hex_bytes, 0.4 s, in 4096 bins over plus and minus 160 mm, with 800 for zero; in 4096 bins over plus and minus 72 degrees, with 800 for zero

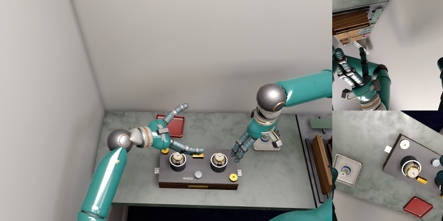R 236 914 556, 0 100 0, -90 0 -45, 126, tips 0 -75 146, 12 74 147, -12 74 147. L 39 874 599, 85 35 40, -26 -38 89, 126, tips 0 75 145, 12 -75 147, -12 -74 147. Base. Camera 1963, -3 79 61, 100 4 0

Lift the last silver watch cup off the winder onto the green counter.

800800800800800800000800800800800800800800800800B9069C9FEA27AE6842000800800800800800800800800800800800800
